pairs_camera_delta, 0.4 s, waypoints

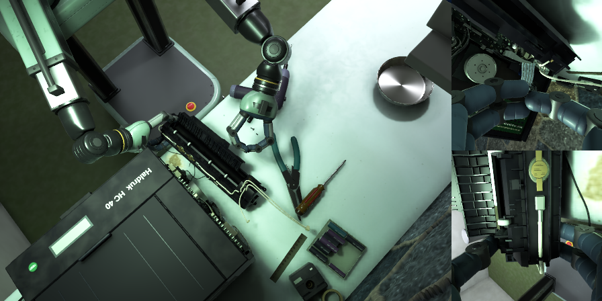R -157 -57 1001, 60 -21 77, -43 74 53, 56, tips 0 -37 145, 12 37 147, -12 37 146. L 47 3 876, -28 93 22, 95 23 22, 0, tips 0 7 129, 12 -6 130, -12 -4 131. Camera 1765, -9 -32 -94

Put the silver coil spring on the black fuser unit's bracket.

R: position x=+0 y=+0 z=-1 rotation rx=+0.0 ry=+0.1 rz=+0.0 grip=-14 thumb thumb_x=+0 thumb_y=+37 thumb_z=-13 index index_x=+0 index_y=-32 index_z=-10 middle middle_x=+0 middle_y=-31 middle_z=-8 | L: position x=-31 y=+34 z=-2 rotation rx=-9.8 ry=+2.3 rz=+2.1 thumb thumb_x=+0 thumb_y=-2 thumb_z=-1 index index_x=+0 index_y=+3 index_z=-1 middle middle_x=+0 middle_y=+1 middle_z=-1
